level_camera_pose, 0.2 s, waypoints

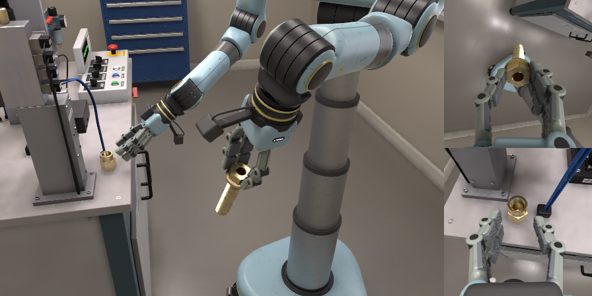R -275 568 904, -77 57 -28, -34 -1 94, 46. L 31 364 508, -24 92 29, -41 -37 83, 32. Camera 1471, 0 53 85, 100 0 0
R431642476423557472466499594046 L508591377476592529459463583032

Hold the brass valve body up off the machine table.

R428645475423557472466499594043 L508591377476592530460463583000
